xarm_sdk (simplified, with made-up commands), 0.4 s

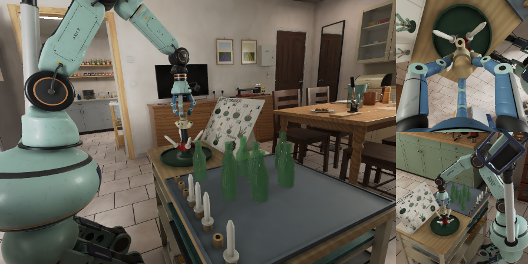R 446 -7 222, -1 1 -100, -98 21 1, 47, tips 0 -32 146, 28 16 147, -27 16 147. Base. Camera -53 -765 344, 59 77 -23, 78 -62 -6
arm.set_servo_cartesian([445.8, -7.1, 222.0, 179.6, 0.5, -102.0])
arm.set_gripper_position(281)
arm.move_thumb(0.0, -31.6, 146.2)
arm.move_index(27.6, 15.5, 146.7)
arm.move_middle(-27.2, 15.6, 146.5)
base.move(0.0, 0.0, 0.0)

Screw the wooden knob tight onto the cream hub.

arm.set_servo_cartesian([445.7, -7.2, 222.1, 179.6, 0.5, -102.1])
arm.set_gripper_position(193)
arm.move_thumb(0.0, -24.2, 146.2)
arm.move_index(21.5, 12.1, 146.8)
arm.move_middle(-20.3, 12.1, 146.5)
base.move(0.0, -0.1, 0.0)
